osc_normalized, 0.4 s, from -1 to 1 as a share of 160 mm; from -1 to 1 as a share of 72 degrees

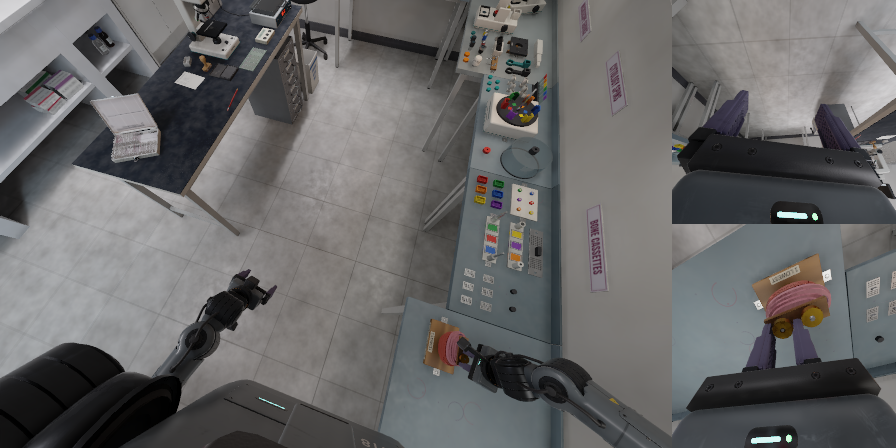R 217 -395 183, 0 0 -100, 98 -20 0, 27. L 230 292 183, 44 5 -90, 19 97 15, 94. Base. Camera 213 18 983, 34 11 -93, 32 -95 0

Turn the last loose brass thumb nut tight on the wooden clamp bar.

[0.007, -0.001, -0.001, 0.000, -0.001, 0.114, 1.00, 0.000, 0.000, 0.000, 0.000, 0.000, 0.000, -1.00, 0.000, 0.000, 0.000]
